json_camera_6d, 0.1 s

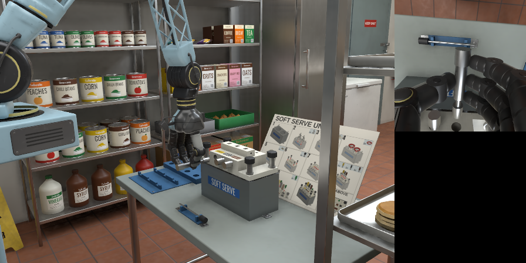R -24 97 1125, 6 97 25, -58 -17 79, 12, tips 0 -18 174, 30 20 178, 0 17 177, -30 16 177. Base. Camera 527, -3 -97 -23
{"arm": {"position": [-0.024, 0.097, 1.125], "rotation": [-0.810, 0.189, -0.555, -0.583, -0.171, 0.794], "gripper": 0.012, "thumb": [0.000, -0.018, 0.174], "index": [0.030, 0.020, 0.178], "middle": [0.000, 0.017, 0.177], "ring": [-0.030, 0.016, 0.177]}, "base": [0.000, 0.000, 0.000]}

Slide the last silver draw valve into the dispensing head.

{"arm": {"position": [-0.016, 0.093, 1.129], "rotation": [-0.811, 0.189, -0.554, -0.583, -0.169, 0.795], "gripper": 0.000, "thumb": [0.000, 0.005, 0.163], "index": [0.030, 0.004, 0.172], "middle": [0.000, 0.004, 0.172], "ring": [-0.030, 0.004, 0.172]}, "base": [0.000, 0.000, 0.000]}
